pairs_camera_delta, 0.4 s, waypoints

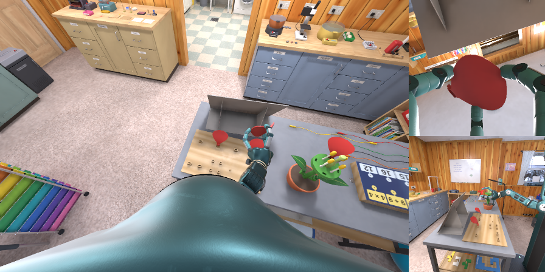R 248 -20 660, 15 -89 43, -68 -41 -60, 69, tips 0 -43 152, 38 22 152, -37 21 152. Base. Camera 819, 0 -53 -85

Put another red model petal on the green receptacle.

position x=+44 y=+2 z=-10 rotation rx=-9.1 ry=+22.3 rz=-11.4 grip=-15 thumb thumb_x=+0 thumb_y=+12 thumb_z=-2 index index_x=-17 index_y=-10 index_z=-4 middle middle_x=+16 middle_y=-7 middle_z=-4 | base forward=+0 left=+0 turn_left=+0.0
